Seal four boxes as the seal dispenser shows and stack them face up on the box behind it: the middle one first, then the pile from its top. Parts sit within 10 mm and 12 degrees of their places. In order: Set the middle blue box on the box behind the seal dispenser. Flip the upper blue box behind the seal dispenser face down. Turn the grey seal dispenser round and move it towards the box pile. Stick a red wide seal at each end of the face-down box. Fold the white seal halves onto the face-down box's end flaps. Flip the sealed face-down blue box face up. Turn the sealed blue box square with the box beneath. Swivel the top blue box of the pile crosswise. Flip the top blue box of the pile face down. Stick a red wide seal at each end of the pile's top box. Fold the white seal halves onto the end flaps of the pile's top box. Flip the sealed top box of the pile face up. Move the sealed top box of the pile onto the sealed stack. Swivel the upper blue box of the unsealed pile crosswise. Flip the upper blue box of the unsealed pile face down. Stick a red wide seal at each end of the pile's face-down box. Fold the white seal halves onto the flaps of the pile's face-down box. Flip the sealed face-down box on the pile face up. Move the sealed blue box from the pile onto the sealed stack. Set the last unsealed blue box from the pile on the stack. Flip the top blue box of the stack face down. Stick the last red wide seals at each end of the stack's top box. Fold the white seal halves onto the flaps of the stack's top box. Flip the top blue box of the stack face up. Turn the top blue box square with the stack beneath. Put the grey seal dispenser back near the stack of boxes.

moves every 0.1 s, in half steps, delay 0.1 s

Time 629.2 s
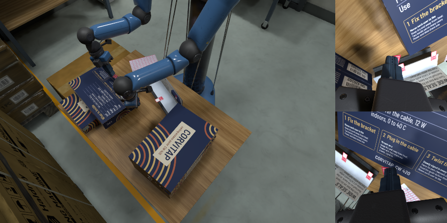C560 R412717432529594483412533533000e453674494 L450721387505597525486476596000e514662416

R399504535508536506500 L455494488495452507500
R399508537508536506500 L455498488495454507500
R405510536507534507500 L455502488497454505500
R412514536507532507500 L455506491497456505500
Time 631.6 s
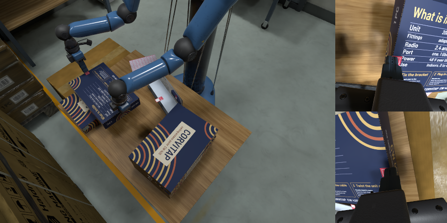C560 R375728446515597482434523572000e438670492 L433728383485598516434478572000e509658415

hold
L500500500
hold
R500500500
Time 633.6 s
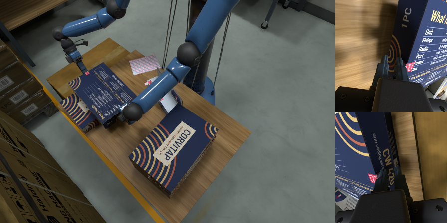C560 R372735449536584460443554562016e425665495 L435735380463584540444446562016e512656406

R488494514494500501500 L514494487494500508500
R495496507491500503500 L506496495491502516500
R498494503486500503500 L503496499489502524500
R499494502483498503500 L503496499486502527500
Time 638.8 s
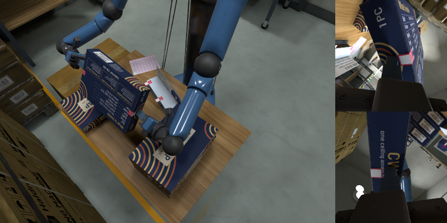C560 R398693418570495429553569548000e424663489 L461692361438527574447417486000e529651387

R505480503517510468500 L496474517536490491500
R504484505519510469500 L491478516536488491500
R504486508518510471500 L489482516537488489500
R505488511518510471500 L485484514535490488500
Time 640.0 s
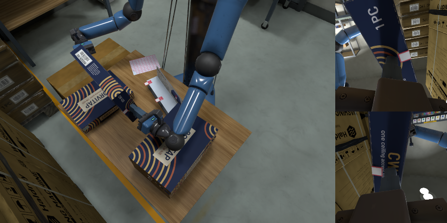C560 R397692430545496411589496545000e446674501 L451688364421499562441473424000e530657394

R509514523521514473500 L468516507528486478500
R509516523519514472500 L468520507524488475500
R509518523519514472500 L467524509521488476500
R509522523519516472500 L467526509518488474500
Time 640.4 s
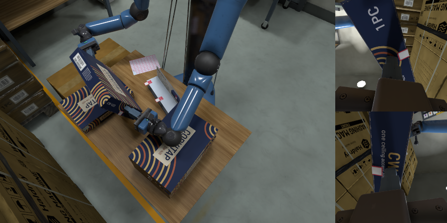C560 R398696435535503406590471532000e454675505 L445693364416504553446498416000e530659397

R507524522519516472500 L468528512518488471500
R507524522519516472500 L469530513518488471500
R507526522519516472500 L470532516515488471500
R507530522519516472500 L471534517510490471500
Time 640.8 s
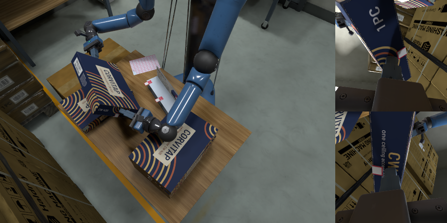C560 R399704442523513403583446512000e462676506 L438701365413519545459521412000e529662402

R507532522519516472500 L473538518512492469500
R505532521519516472500 L474538521510492468500
R505536521521516473500 L475538522507492468500
R507538522521516473500 L479540524505492467500
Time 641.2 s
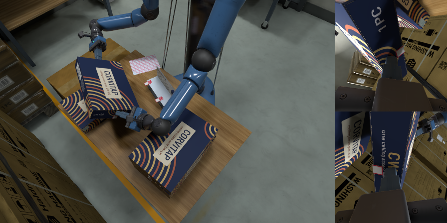C560 R399711447515523404573431495000e468676507 L434709368416536542470534411000e527663405

R507538522521516473500 L480540525505492467500
R507538522523514474500 L482542526504494469500
R510540521523514474500 L483542527503496468500
R512542521523514474500 L485542529501496467500
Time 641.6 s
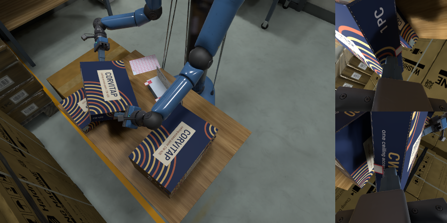C560 R401721454510539409554421472000e471676507 L430720372427558537487542410000e524662407

R512540521523514474500 L487540530501496467500
R514540522524512475500 L488540531498498467500
R515538520523510477500 L491540530499498470500
R514534512514508483500 L493536527500500478500
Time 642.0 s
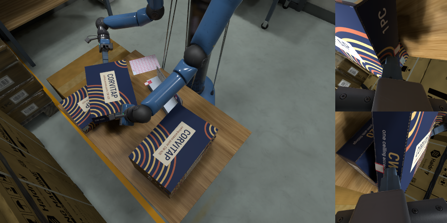C560 R403729459510552415538419455000e474676507 L428729376440573533499541409000e518661409

R509528504507504490500 L496528519501502488500
R506518499 L498520513
R503508499 L500508507
R501502506498500499500 L503500499
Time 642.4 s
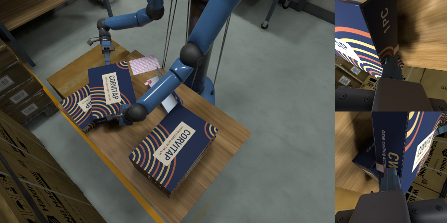C560 R403734460510555417534420451000e473676507 L428733377444576533501541409000e515659407

R499498516 L505498489
R495492521 L508492481
R493490517 L507490483
R496494509 L502492489
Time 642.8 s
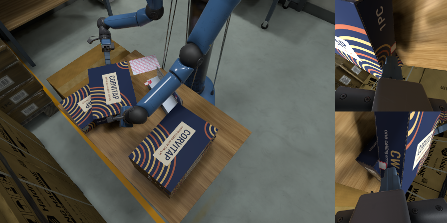C560 R402733464510554417533419451000e472676507 L429732374444576534501542409000e515657405

hold
hold
hold
R489488498499494504500 L500488500494504498500
R478478492499488512500 L499474502486510500500
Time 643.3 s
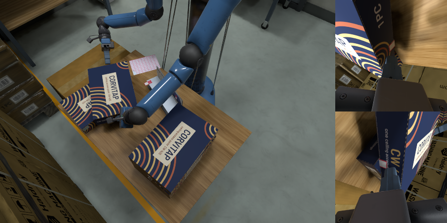C560 R402732464511554417534419452000e471676507 L429732373445576534501541409000e515657405

R463464487498478520500 L497458508474522502500
R450454480497470525500 L494450515467530502500
R442454468498464530500 L496456531460534502500
R446460455497462532500 L498472549457536502500
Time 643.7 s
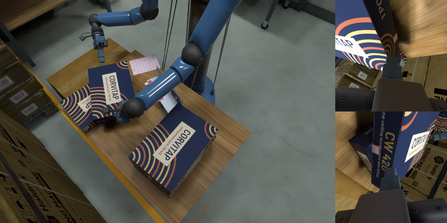C560 R393724461517556419555426461000e459676507 L428722376449582527484521404000e518663413

R452470443497462532500 L503486566457538502500
R460480431496462531500 L510492577458540500500
R470490424496462531500 L518498583458540500500
R478496419496462531500 L524502585461540500500
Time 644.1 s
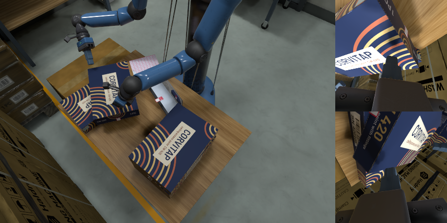C560 R383719447527559424580442483000e444673503 L429719391454588512455489411000e526670427

R486502415497462529500 L532504588461540500500
R491506414495462528500 L538502587461540497500
R497510416495460528500 L544504584461540497500
R501510418495460528500 L548506582462542498500
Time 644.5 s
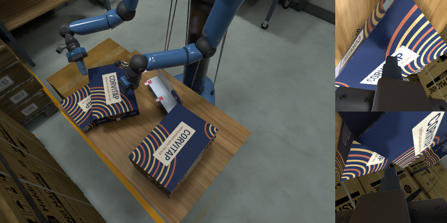C560 R380720428535564431592461511000e432668493 L437720410457590498431466436000e539675439

R503512422495462525500 L550510578465542498500
R504512430496466524500 L549512570471538497500
R504508449498474518500 L537510552478528497500
R503504468498484511500 L523506533487518498500
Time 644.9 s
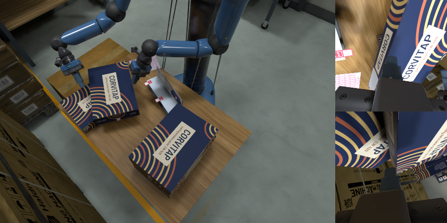C560 R381722411541569441590480540000e424661483 L448722427456589487416455472000e553676444

R502502487498492506500 L511504515494508498500
R499500497
L500500500500500500500
hold
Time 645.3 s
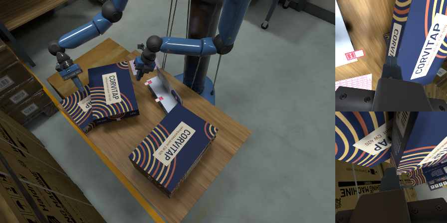C560 R381723409542570442589483543000e423660481 L450723429456589486414454476000e555676444

hold
hold
R503512502500502500500 L497512498
R507526505 L491526496
R509540504 L486540495
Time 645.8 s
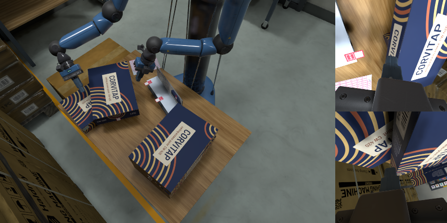C560 R382726409541570441589483542000e424661482 L449726428456589486414454476000e554676444

R512548504 L482548495
R517544504 L479544495
R518532505 L477530494
R518516505 L482514495
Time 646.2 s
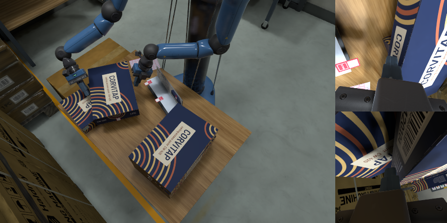C560 R385735410541569441589483542000e424661481 L444735427457589486414454476000e549676443

R517502504 L483502496
R515494503 L488496496
R514492505 L488490496
R512488504 L489484498
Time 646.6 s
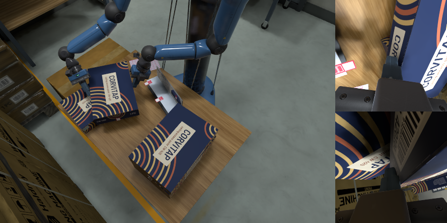C560 R386734410540570440590484541000e427663483 L443735427458590487413456476000e547676443

R511486502 L489478498
R512490504 L489480498498500506500
hold
hold
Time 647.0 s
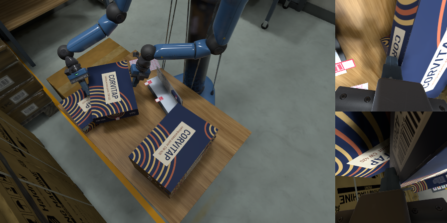C560 R386732410539570440590485541000e428664484 L443733426458590487414456476000e548676443

L488490499
R512498501 L491488496
R520486492502500494500 L498478482499504504500
R527474482501502491500 L508464464499508504500
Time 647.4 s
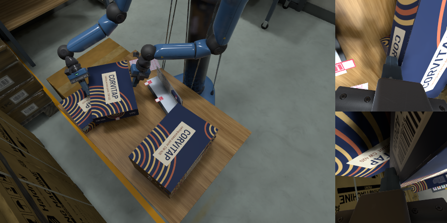C560 R387731409539570440590484540000e429664484 L444732425458590487413456477000e548676443

R538458470502502489500 L520448443498514506500
R546446461503504485500 L529436426498518506500
R549440456501506484500 L533430416497518508500
R551440457501506484500 L533430416497518508500
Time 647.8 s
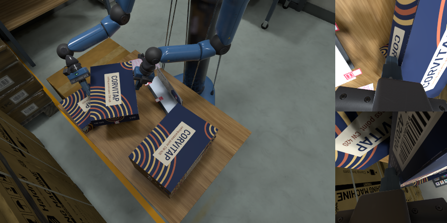C560 R393721401541568439591477535000e433666483 L452721411456589492412455487000e552676443

R554442457501506484500 L535434417500518507500
R555444455499506484500 L535434417500518507500
R558446455499506484500 L538436417497520508500
R563448454499506484500 L541442416497520508500
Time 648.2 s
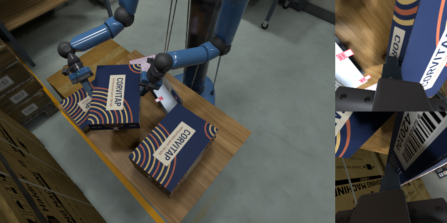C560 R402709392542565437591469529000e438667481 L462709393453588499412453500000e551676441

R566454453497506483500 L542448415497520508500
R569460453497506483500 L545452414499520509500
R575466452496506485500 L548462412500520507500
R578472450497506486500 L551472411500522507500
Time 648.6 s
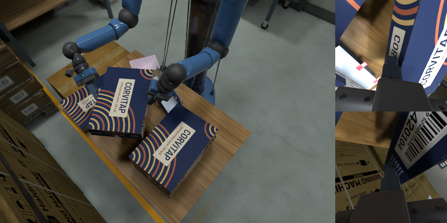C560 R415701381543560433589461523000e443669480 L473700374451587506414451513000e546675431

R583480450497506486500 L553482413500524507500
R585486451496506485500 L555488414500522507500
R587492451495508487500 L555494417500522507500
R592496451495508487500 L557498418501524506500
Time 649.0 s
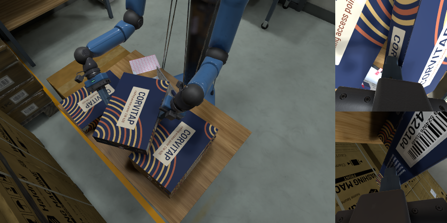C560 R430699371543555429587454517000e449670480 L487698354450586515419448526000e544671416

R595500454495506487500 L558502419501524506500
R596502452494508488500 L560504420501522506500
R601504453494508488500 L563506422501522506500
R606504456492508487500 L567508424501524506500
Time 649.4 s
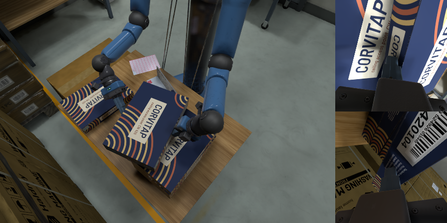C560 R449701361541550424585448512000e456671480 L502700335452584524425446539000e546664399

R609502458492508487500 L569506428501524506500
R608502460492508487500 L568504433501524506500
R596504466492508487500 L559506446502520504500
R577508476492506490500 L546510461502516504500
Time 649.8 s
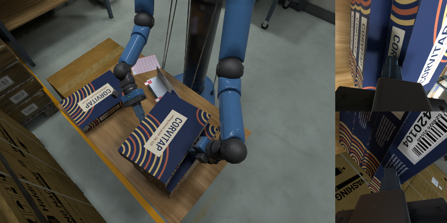C560 R471704353539542418581442508000e462672479 L519703318455583533435444551000e550650380

R549508485 L524510483
R522506493 L504510498
R503502502 L499506502
R495500507 L504502498
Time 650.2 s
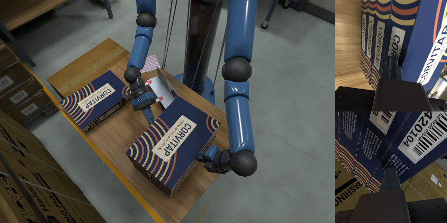C560 R475705352539540417580441509000e464672479 L522704316455583534436444552000e552645375

R492490509 L510490492
R487474508 L512476489
R489466509 L511466491
R493466507 L507468497
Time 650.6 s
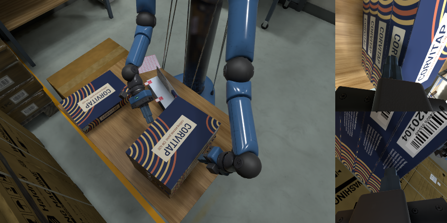C560 R472701354539540417580441509000e463672481 L524700314455582535437443552000e553643373

R498480503 L503480499
R499494502
hold
hold
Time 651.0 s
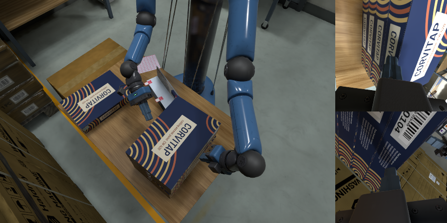C560 R472698354539540417580441509000e463673482 L524698314455582535437443552000e553643373

hold
hold
L499498502
L499496502
hold
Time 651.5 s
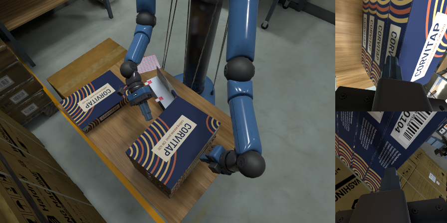C560 R472698354539540417580441509000e463673482 L524698314455582535437443552000e553643373

L500500500
hold
hold
R494502508499496504500 L484490501503496499500
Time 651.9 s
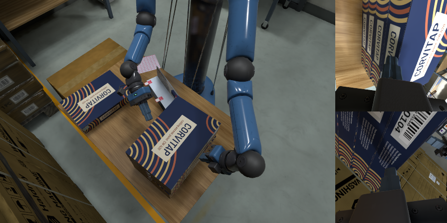C560 R472698354539540417580441509000e463673482 L524698314455582535437443552000e553643373

R486506517498488511500 L463480504507488497500
R470512530496480517500 L434470508512476496500
R454520541495474525500 L408462514519466496500
R444524549493468532500 L393460521523460494500
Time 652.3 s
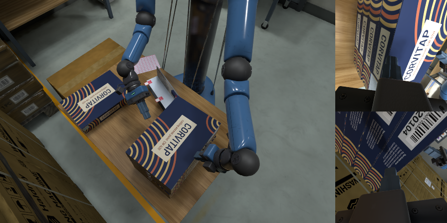C560 R467701359544543421584449519000e461673483 L513693315452581534429441539000e548644375

R439526550492464533500 L387466529526456494500
R435528555492462533500 L388474539528454495500
R433530558491462535500 L389482545531452494500
R431532562491460535500 L392492552532452493500
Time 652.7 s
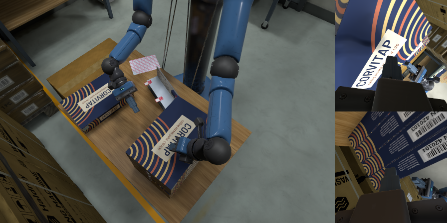C560 R453707371553550431585473545000e456672484 L489686322445577533419441502000e539650382

R428534562492458536500 L395500557532452493500
R425532563491458538500 L400510560532450493500
R424532564489458536500 L405518561533450494500
R423534566489458536500 L411528562533450494500
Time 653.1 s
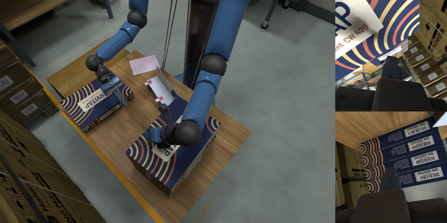C560 R437714385557561444570499571000e449671482 L466687335438573529423451459000e532657393

R421532565491458538500 L415536563535450492500
R419532565492456536500 L422544563535452492500
R416532566491456535500 L428550562533452491500
R417532567491456535500 L434556561533450491500
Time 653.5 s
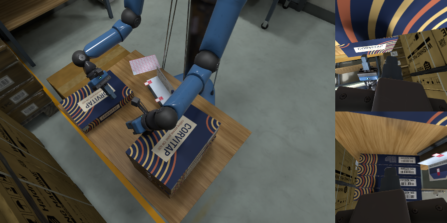C560 R420721400555572458541521589000e441669481 L447696349432570523443471423000e529663404

R419530565491456535500 L438560562532450493500
R416528566492456536500 L442566562532450493500
R414528565492456536500 L448568561533452494500
R414528565491456535500 L451570561535452492500
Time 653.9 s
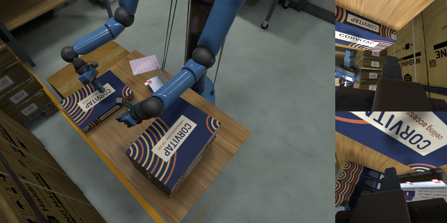C560 R401728414547583469503533594000e434666481 L434710363430570514476496403000e528667415

R414528565491456535500 L452572562533450491500
R412526564491456535500 L457572563532450493500
R414524562491456535500 L460570562532452493500
R418522563493456534500 L464568560532454493500
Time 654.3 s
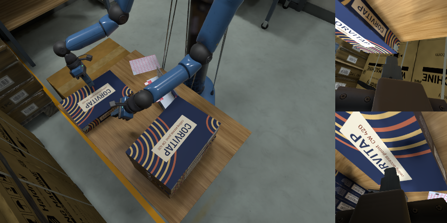C560 R382734429534591476463536586000e428664484 L423726376430571506513521403000e526669422

R424520557494460530500 L467562555529456493500
R443514541494470523500 L476546542522466496500
R464508524497482515500 L485528526514478497500
R483504510499492509500 L494512513
